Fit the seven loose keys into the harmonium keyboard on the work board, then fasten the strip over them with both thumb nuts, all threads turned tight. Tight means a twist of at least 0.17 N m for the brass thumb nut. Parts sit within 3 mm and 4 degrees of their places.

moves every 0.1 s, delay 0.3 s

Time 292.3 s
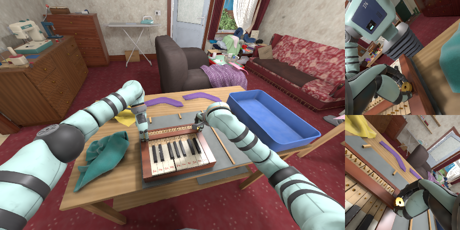C543 R538615350500600500489500599016t512525604i520555605m505554605e595601286 L473615335500600500454501589017t513476604i520446605m506447604e439564290 E488533

Rt502509498i499495499m500496499 Lt501492498i500505499m500502499
R497498498500499500500t500501500i501500500m500499500 L499498497501499500500t501500500i501500500m501500500
R497498498500497500500t500499500i500501500m500501500 L499498497501498500500t500501500i500499500m500499500
R497498498499495500500t500499500i500502500m500502500 L499498498500496500500t500501500i500498500m500498500
R498498498499489500500t501499500i500502500m500502500 L499498498500490500500t500501500i500498500m500498500
R499499498500480500500t501498500i500503500m500502500 L499499498500480500500t500502500i500497500m500497500
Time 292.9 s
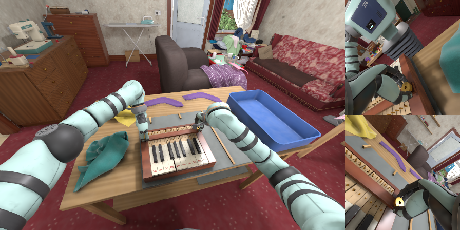C543 R538615350500600501488499599019t512524604i520555605m505555606e595601286 L473615335500600500453500588019t513477605i521445605m505447604e438565290 E488533

R499499498500474499500t501495500i500504500m500504499 L498499498500469500500t500505500i500495500m500495501e467515491
R500498499500471499500m500504499e507496498 L498499498500457499500t500505500m500495501
R500498499500470500500 L498499499500449499500t500503500m500496501
R500498499500470501500m500501500 L498498499500447499500t500501500
R501498499500470500500 L498499499501447499500
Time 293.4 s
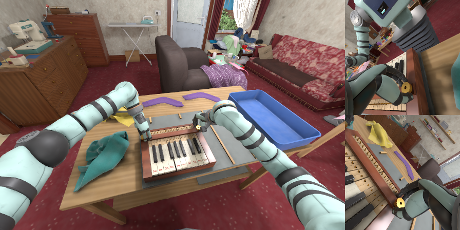C543 R537615350501600500456500590027t513520604i520560605m505559605e599599285 L473615335499600500423499564027t513481605i521441605m505442605e429568288 E488533

R501498499500470500500e497496507 L499499499501447499500
R500499500500470500500 L499498499500447499500
R500499500500470500500 L499499498500447499500
R501499499500470500500 L499498498501447499500e490495494
R501498499500470500500 L500498498501448499500
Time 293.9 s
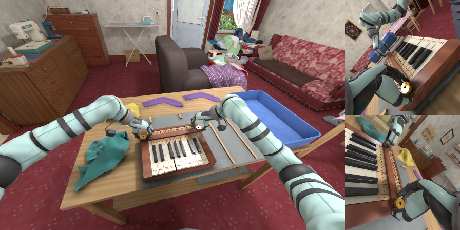C543 R538615350500600500414500551030t513518604i520561605m505561605e602596286 L473616335498600500405498470031t513483605i521439605m505439605e405573276 E488533

R500498500500470500500 L500499498501448500500
R500498500500470500500 L500498499501447500500
R500498499500470499500 L500498499501446500500
R500498499500470499500 L500498499500446501500
R500498499500470500500 L501498499500447501500
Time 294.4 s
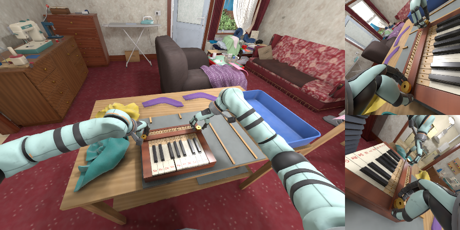C543 R538616350499600500400499496030t513518604i520561605m505561605e597592293 L473616335500600499474499404031t513483605i521439605m505439605e401571275 E488533

R500498499500470500500 L501498498500447502500e543481523
R500498500501477499500 L500497498501459502500
L500496499501481502500
R499498498500498500500 L499497499500495501500
hold
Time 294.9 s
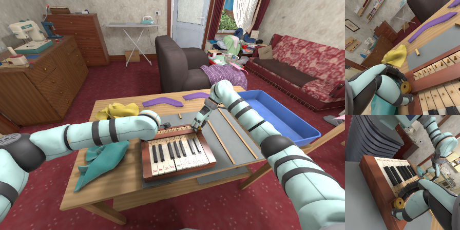C543 R538616350499600500418499442030t513518604i520561605m505561605e589584302 L473616334501600500566499425031t513483605i521439605m505439605e418567285 E488533

hold
R499498498500501499500t500505500i500495500m500496500 Lt500494500i499506500m500505500
L499499499500501500500
R499499498500502500500i500495500m500496500 L499498498500503500500t500494500i500506500m500505500
R499499498500504500500t500504500i500496500m500496500 L499498498500504500500t500499500i500501500m500501500
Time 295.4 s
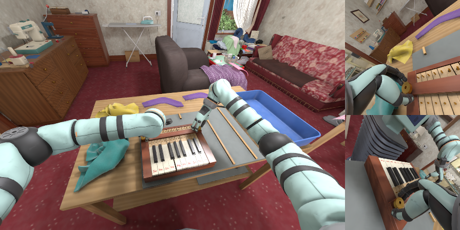C543 R538616351499600500421500439030t513518604i520561605m505561605e587583303 L473616335500600500573500432031t513483605i521439605m505439605e423564287 E488533

R499498498500508500500t500499500i500499500m500498500 L499499499500508500500t501491498i500504499m500503499
R499498498500513500500t500507498i499497499m500498499e504510494 L499499499500515500500t501481494i499509497m500507497
R499498498500522500500t501516495i499493497m500494497 L499498499500530500500t501482494
R499498499500530500500t501517495 L499499499500546500500t501481493i498509497m500507497
R498498499501533500500t502518494i499492498m500492497 L499499499500553499500t502481493i498510497
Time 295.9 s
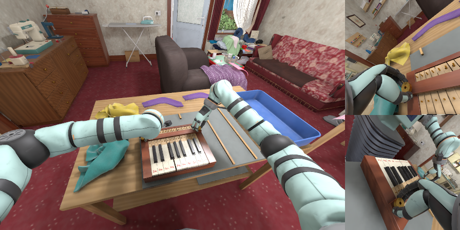C543 R538616350500600500415500447020t513522604i520555605m505556605e588584302 L473616335500600500566500424019t513477605i520445605m505445605e421565286 E488533

R498498498501533500500t503520493i498491498m500491497 L499498499500555499500t502479492i498511496m499508496e465503478
R498498498500533501500t503523491i498490497m499490496 L499498499501556499500t502478492i498512496m499509496
R499498499500533501500t503526489i498490496m499489496e510513484 L500499499501556499500t502479492
R499498499500534500500t503527488i498488495m499488495 L500499499500555499500t502480493i499512496m500508497
R499497499500534500500t503524490i499489496m500489496 L500498500500555499500t502481493m500507497
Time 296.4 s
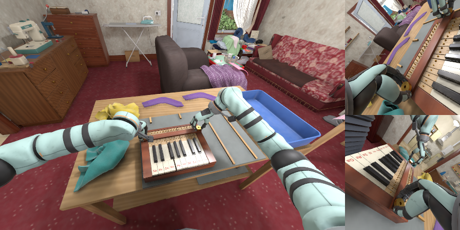C543 R538616350501600500400501502016t513525604i520552605m505554604e597591294 L473616335499600499482499402016t513475604i520445605m505447604e405571277 E488533

R499497499501533500500t502522492i499490497m500490496 L500498500500555499500t502483493i499511496
R499498499501533500500t502520493i499491497e501507492 L501498499500555499500t502484494m500506497
R499498499500533501500t502517494i499493498m500492497 L501498499499555499500t502485495i499510497m500506498
R499498499500534501500t502515496i499494499m500494498 L501498498499555499500t502483494i499511497
R499498499500534500500t502513497i499496499e491506502 L501498498500555499500t502480492i499512496m500508497
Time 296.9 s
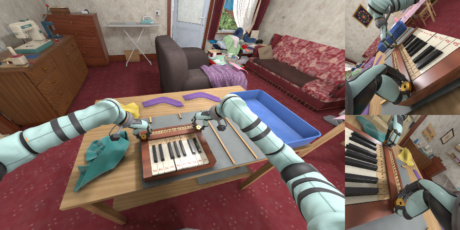C543 R538615350500600500421500561015t513525604i520552605m505555605e603595286 L473616335499600500406499466016t513474604i520445605m505447604e401570275 E488533

R499498499500534500500t503511497m500495498 L501498497500555500500i498512496
R499498499500534500500t504509498i499498499m500496499 L501498497501555501500t502479493i498513496m500509497
R500498498501531500500t505507498i499499499m500496499 L500497497501551501500
R500497498501519500500t506507499i499499500 L500497496500532501500
R500497499500507499500t507507498i499498499m499494498 Lt499481494i499512497m500506498
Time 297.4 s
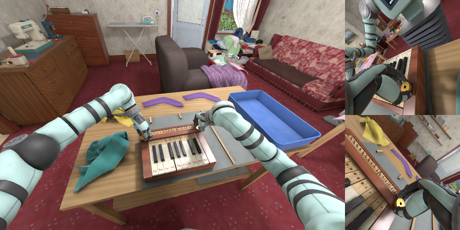C543 R538616350500600500474500597017t510525604i520551605m505556605e600599285 L474616335501600500424501565016t513475604i520446605m505447604e423569286 E488533

Rt506511497i499495499m499492497 L498497497501502502500t497484495i499509498m500502499
R498498498t506511497m500494498 Lt496487496i499507498m501500500
Rt504508498i499495499m500497499 Lt497491498i499505499
R499498498t501503500i499498500m500499500 Lt499497499i500502499m500501499
R500498498500499500500t500499500i500501500m500501500 L497498496500499501500t501500500i501500500m499501500
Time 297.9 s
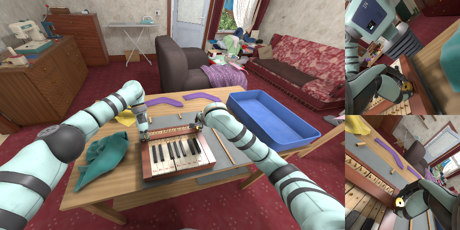C543 R538616350500600500497500600017t511524604i521554605m505555605e595600287 L474615335501600500454501589016t516476604i520445606m505449604e439565290 E488533

R500498498500497500500t500498500i500501500m500501500 L497498496500496501500t500501500i500499500m499500500
R500498498500494500500t500498500i500502500m500502500 L498498497500493500500t501501500i500498500m500499500
R499498498500485500500t500497500i500502500m500503500 L498498498500485500500t501502500i500497500m500498500
R499498498500475500500t501495500i499506499m500505500 L498499499501475500500t500505500i500495500m500493500
R500498499500463500500i499505499m500505500e514494494 L498499499501463501500t499505500i500495500m501491500
R500498499499453500500i499503500m500503500 L498499499500453500500t498503499m501493500
